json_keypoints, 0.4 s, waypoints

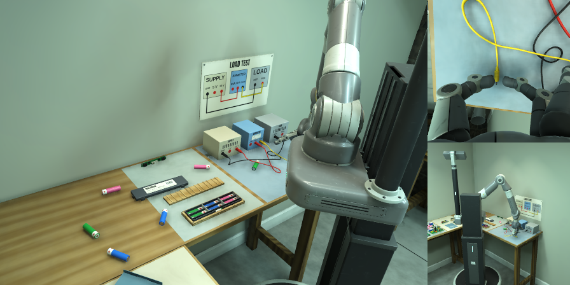R 77 -464 33, 9 -4 -100, 90 -41 10, 14, tips 0 -20 158, 30 124 157, 0 17 161, -30 124 157. Base. Camera 217 895 753, 17 -87 -47, -97 -23 6
{"arm": {"points": [65.9, -459.0, 152.5, 61.4, -456.6, 31.4, 92.2, -470.7, 34.8], "thumb": [0.0, -20.0, 158.3], "index": [30.3, 124.5, 156.9], "middle": [0.0, 17.3, 160.6], "ring": [-30.3, 124.5, 157.3]}, "base": [0.0, 0.0, 0.000]}

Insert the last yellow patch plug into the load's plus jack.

{"arm": {"points": [65.8, -459.0, 126.6, 61.4, -457.1, 5.5, 92.1, -471.1, 8.9], "thumb": [0.0, -20.1, 158.2], "index": [30.3, 124.3, 156.7], "middle": [0.0, 17.4, 160.5], "ring": [-30.3, 124.6, 157.2]}, "base": [0.2, 0.0, 0.000]}
